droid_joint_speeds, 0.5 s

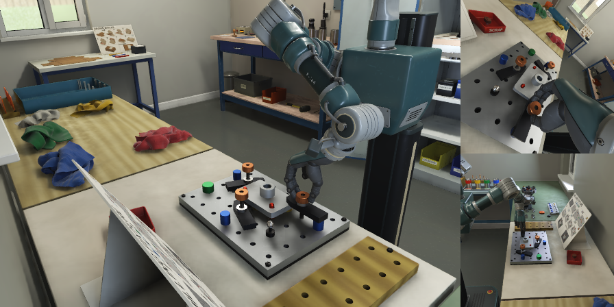R joints 119 -10 -121 90 118 -95 173, 431 82 63, 1 0 -100, 3 -100 0, 24, tips 10 28 124, 25 66 125, 6 67 125, -10 43 56, -22 42 51. Torso joints 595. Base. Camera 965 540 484, -54 -74 -41, -80 60 -4

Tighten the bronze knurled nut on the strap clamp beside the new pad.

[0.00, 0.00, 0.00, 0.00, 0.00, 0.00, -0.01, 0.63, -0.004, -0.032, 0.004, 0.003, 0.022, 0.003, 0.000, 0.024, 0.005, 0.000, -0.001, 0.002, -0.001, 0.000, 0.002, 0.000, -0.001, 0.000, 0.000]
